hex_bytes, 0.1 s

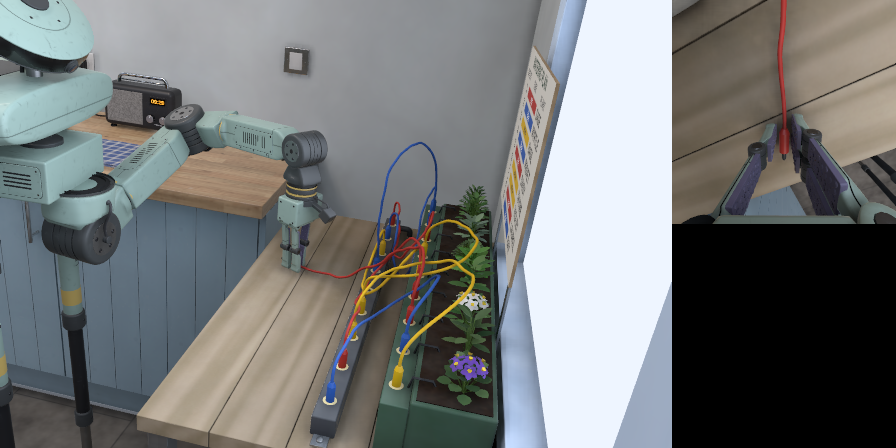R -26 610 1197, 0 100 0, -60 0 -80, 18. Base. Camera 628, 4 40 92, 100 -10 0

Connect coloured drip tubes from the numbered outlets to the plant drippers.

800800800800800800FF3800800800
